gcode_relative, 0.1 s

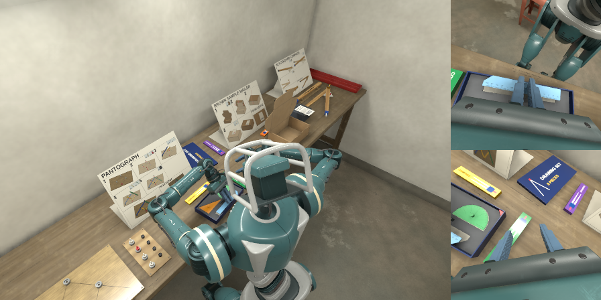R 474 -225 81, 53 44 -72, 81 -50 29, 56. L 330 -67 57, -63 -22 -75, -34 94 1, 9. Base. Camera -339 405 1112, 62 -42 -67, -56 -83 0

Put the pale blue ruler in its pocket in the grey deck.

T2 G91 G1 X2.7 Y0.6 Z-4.9 A0.4 B-0.3 C1.0 S7.4
